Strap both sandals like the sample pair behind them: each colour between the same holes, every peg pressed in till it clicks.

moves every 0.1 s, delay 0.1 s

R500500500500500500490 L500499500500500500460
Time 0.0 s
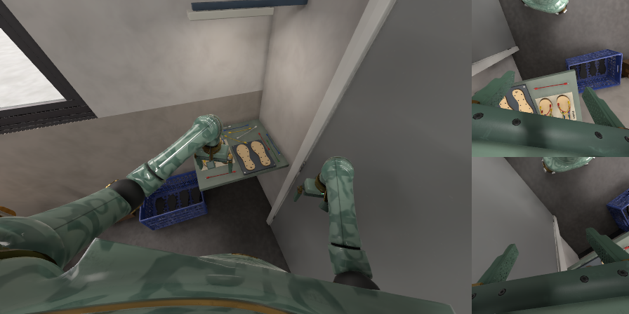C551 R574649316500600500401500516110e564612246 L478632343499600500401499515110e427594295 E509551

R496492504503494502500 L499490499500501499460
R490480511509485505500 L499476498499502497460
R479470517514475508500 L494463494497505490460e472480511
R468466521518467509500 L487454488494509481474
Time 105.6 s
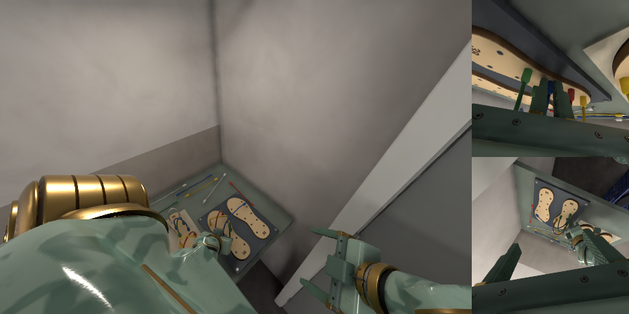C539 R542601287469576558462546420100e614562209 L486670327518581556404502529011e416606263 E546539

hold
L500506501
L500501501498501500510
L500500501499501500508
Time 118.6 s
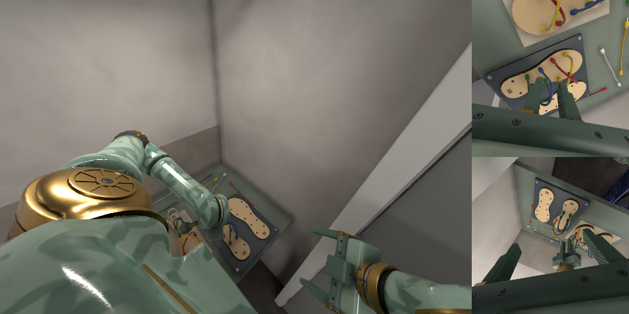C539 R542601286469576558462546420100e614562208 L480641323494595531479468593024e426564341 E546539

L501517493508470481500
L502519494507471480500
L502519495506472480500
L502517496505477482500
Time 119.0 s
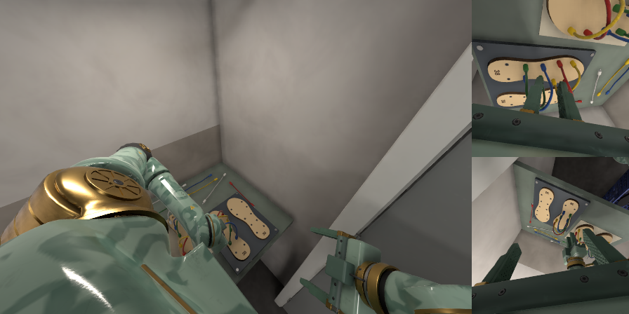C539 R542601286469576558462546420100e614562208 L480649320503591542434470569024e426572337 E546539

L502514498504481485500e502513494
L502514500502484486500
L503514501502485487500
L502515503502486488500
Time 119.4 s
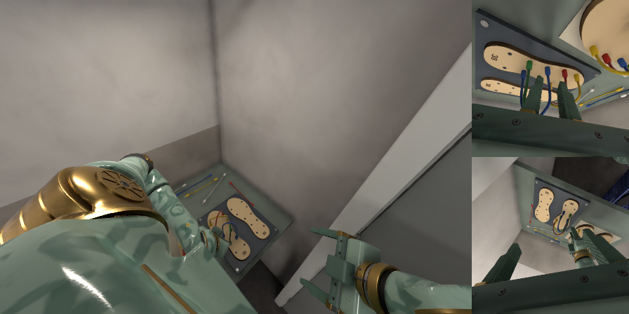C539 R542601286469576558462546420100e614562208 L481655319509587549413483546024e426578334 E546539

L502515505502488489500
L501510504501493493500
hold
hold
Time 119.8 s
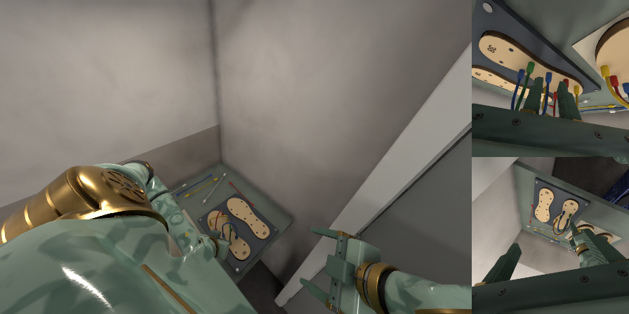C539 R542601286469576558462546420100e614562208 L482662321514583554404498528024e426582332 E546539

hold
L503507505501501499500
L505514510501500498500
L504515512501500498500
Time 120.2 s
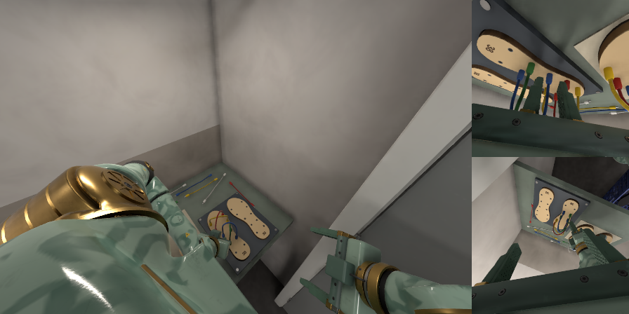C539 R542601286469576558462546420100e614562208 L483664323516582555404499528024e426582332 E546539

L504512511
L503508509
L502505507
hold
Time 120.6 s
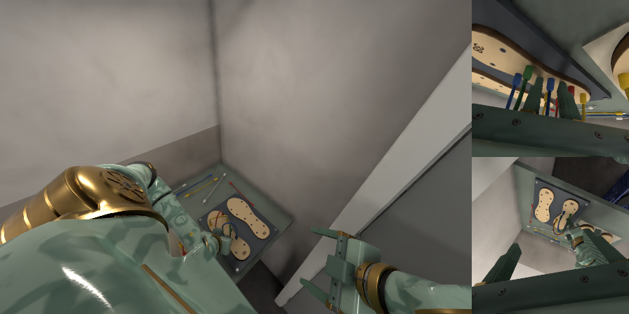C539 R542601286469576558462546420100e614562208 L484669327517582555404501528024e428583332 E546539

hold
L500500500
L500500500500500500476
hold
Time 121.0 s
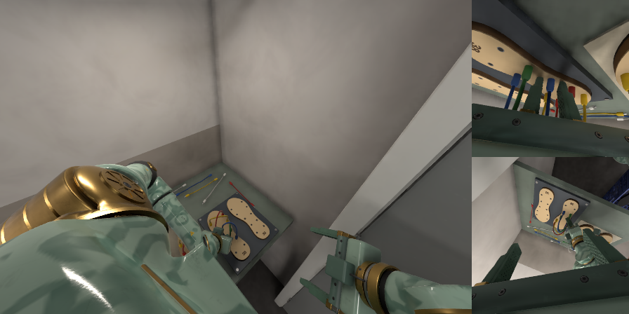C539 R542601286469576558462546420100e614562208 L485669328517582555404501528022e428583332 E546539

hold
hold
hold
hold
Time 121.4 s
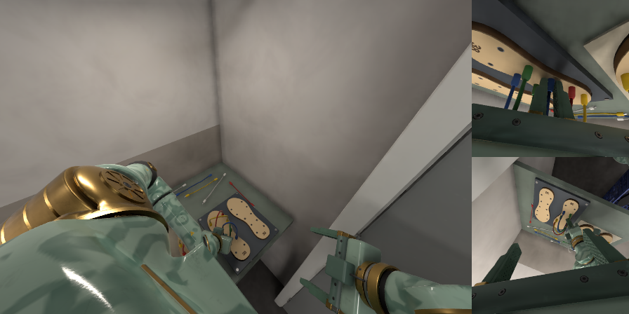C539 R542601286469576558462546420100e614562208 L485669328517582555404501528011e428583332 E546539

L500503500
L500506500
L500509500e505503501
L500511500
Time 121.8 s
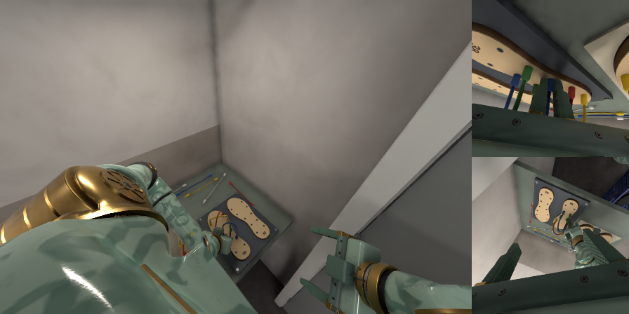C539 R542601287469576558462546420100e614562208 L485669328517581556404500528011e428584332 E546539

L500511501
hold
L500510501
hold
L500509501
L500505501
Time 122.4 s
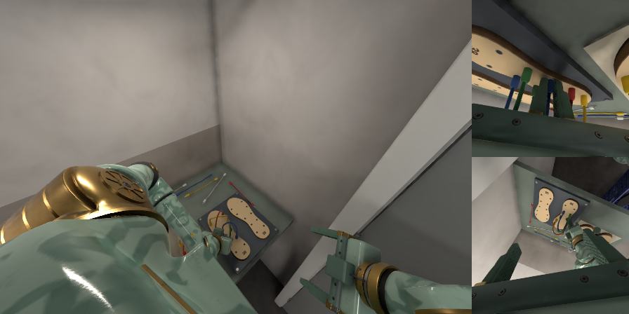C539 R542601287469576558462546420100e614562209 L485670328517581557404500528011e429584333 E546539

L500501501498500500510
L500500501498500500508
L499498500
L498490493
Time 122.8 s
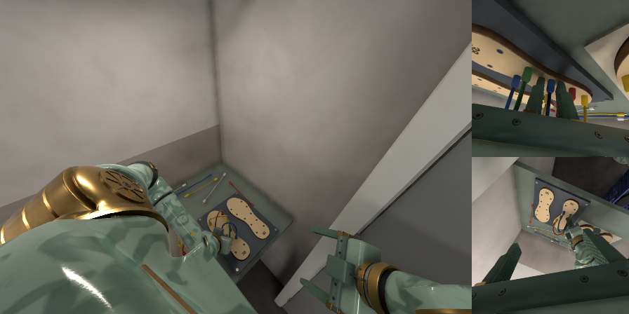C539 R542601286469576558462546420100e614562208 L484670328517582555404500528019e428583332 E546539

L496479486
L495469482502502500500
L495462482504506502500e491493499
L496456489511516506503e492490502
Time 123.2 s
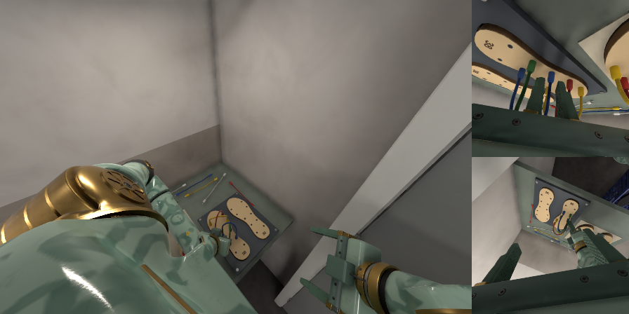C539 R542601286469576558462546420100e614562208 L484663324517582555404501529019e425581332 E546539

L499453499518526511500e493488503
L500460509523531515500e494486505
L500470516525532518500
L498478521525531521500
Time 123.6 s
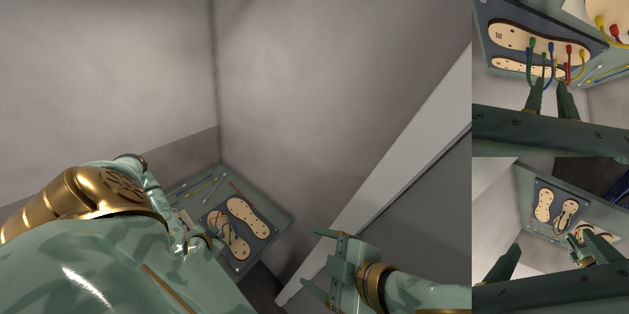C539 R542601286469576558462546420100e614562208 L482644322526571565421478557022e422576333 E546539

L495483523525530522500
L492488524525529523500
L490490524525528524500
L487492524525527525500
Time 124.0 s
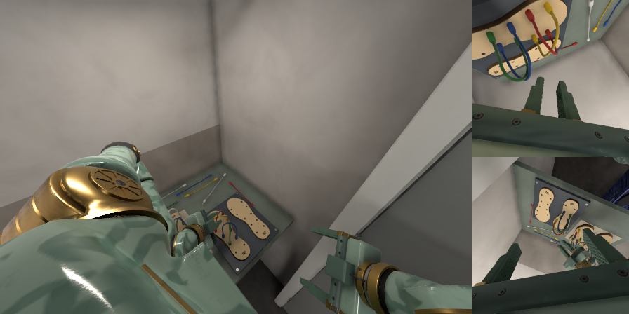C539 R542601286469576558462546420100e614562208 L481636331538556574465435568022e418567335 E546539

L484494525525526526500
L480495526524526527500
L477497526524526527500
L473499525523526528500
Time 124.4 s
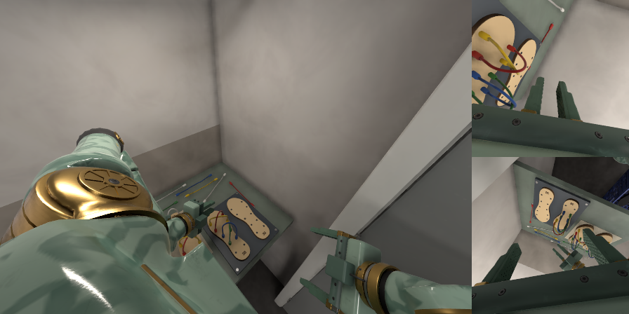C539 R542601286469576558462546420100e614562208 L474633342548546574519411543022e410556334 E546539

L469500526523526528500
L464502526522526529500
L461505526521526530500
Re500500500 L457508527519526530500e492479491
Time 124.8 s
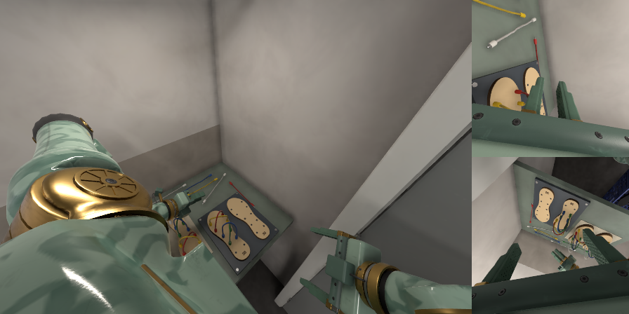C539 R542601286469576558462546420100e614562208 L461634353558544568563422497022e401544327 E546539

L452511528518526529500
L450515527516525529500
L450519525514523528500
L454524522511520525500
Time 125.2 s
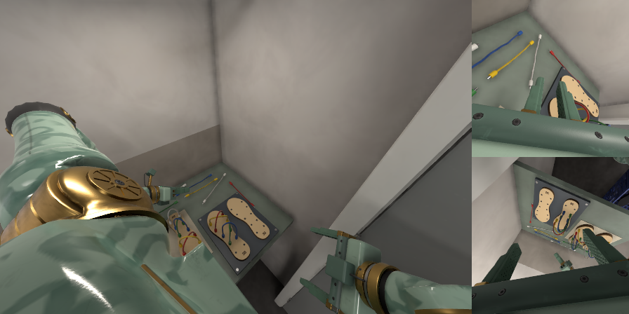C539 R542601286469576558462546420100e614562208 L443637364561552559579457457022e399537325 E546539

L459527519509517522500
L469526514507513516500
L479525509504509511500
L486526505502505507500
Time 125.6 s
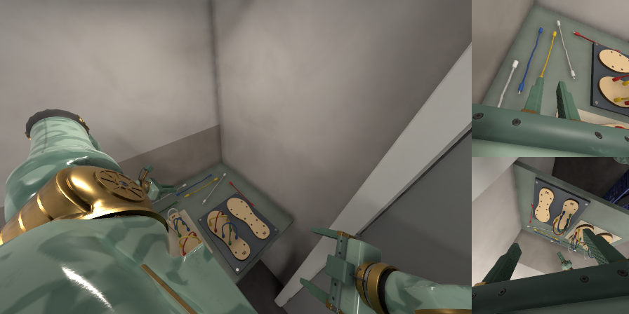C539 R542601286469576558462546420100e614562208 L423649374556566550570495428022e402544328 E546539

L491527503501502504500
L496527501
L499525499
L499515498
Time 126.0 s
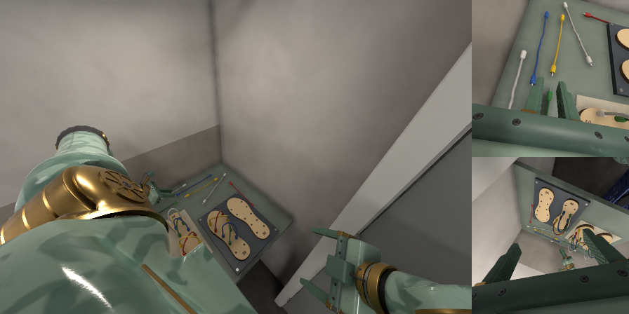C539 R542601286469576558462546420100e614562208 L418659376555568548566501425022e407555331 E546539

L499505499
hold
hold
L502509497500499500500
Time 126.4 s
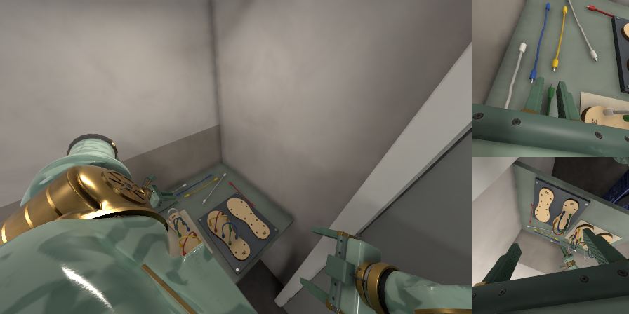C539 R542601286469576558462546420100e614562208 L418664375554569549566501425022e408560331 E546539

L504519495
L503522495500499500500
L501518497
L500513498
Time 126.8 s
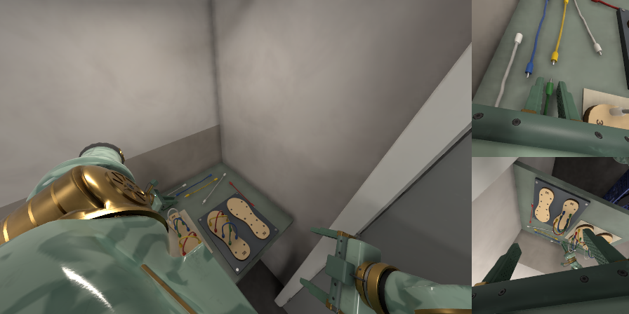C539 R542601286469576558462546420100e614562208 L419671374554568549567501426022e411566331 E546539

L500509499500499500478
L500505500
hold
hold
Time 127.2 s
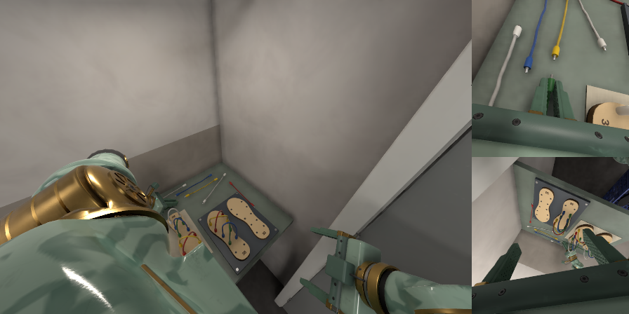C539 R542601287469576558462546420100e614562209 L419674374554568550567501426011e412571330 E546539

L500500501
L500490501
L500476501
L502458500500501501500
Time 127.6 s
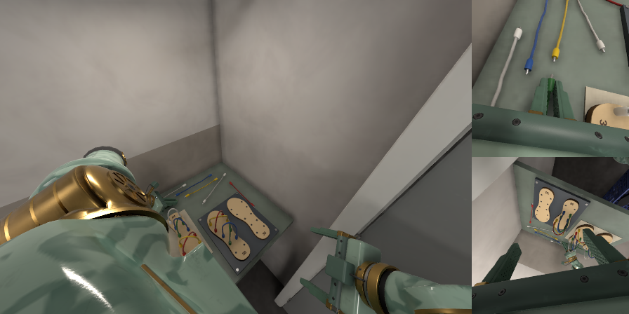C539 R542601286469576558462546420100e614562208 L419671374553569550568501426011e412569330 E546539

L504445498499501502500
L507439495496501505500
L510440493494501508500
L513443491493501511500
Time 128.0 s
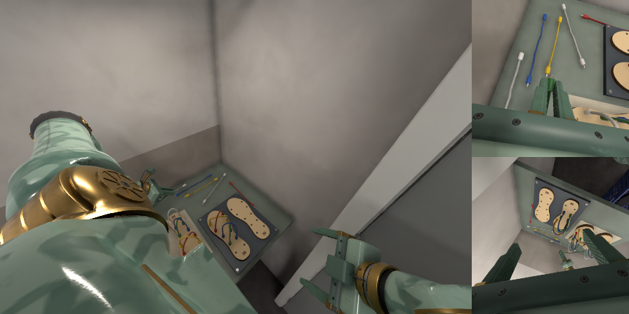C539 R542601286469576558462546420100e614562208 L421649372549574547568503427011e402544328 E546539

L516447489491501513500e491442475
L518456489490498513500
L518466491491493512500
L518475491491490511500
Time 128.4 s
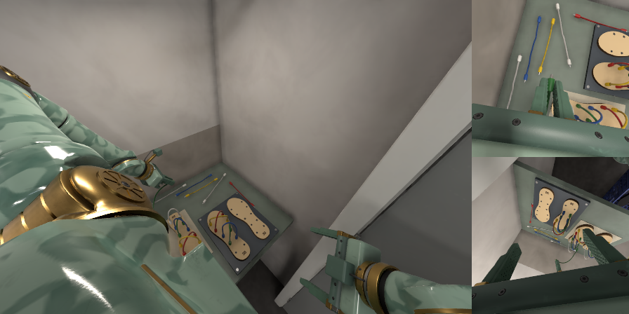C539 R542601286469576558462546420100e614562208 L428629368532587538569506428011e397519318 E546539

L517479491491489510500
L518483490490486510500
L522485490488483510500
L525487490486480509500
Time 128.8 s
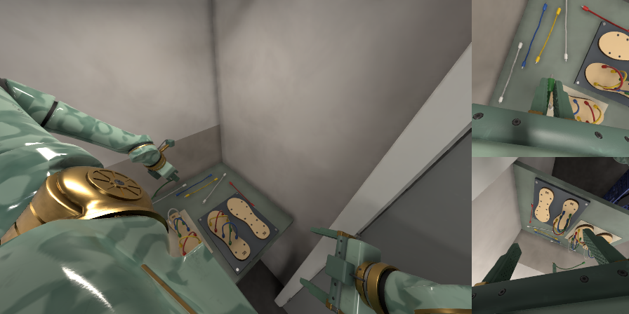C539 R542601286469576558462546420100e614562208 L435621365515594531579508439011e395515313 E546539

L527489489485477508500
L531493489483475507500
L534496489482473506500
L541501487479469503500
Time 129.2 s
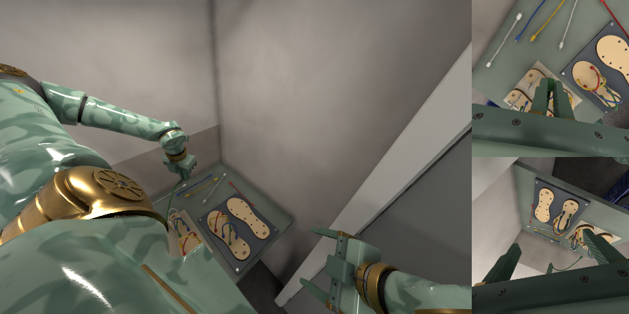C539 R542601286470576558462546420100e614562208 L449616360495600508595507471011e399521321 E546539

L548506487477466500500
L554512487477466497500
L556518488478468495500
L556524489480472493500
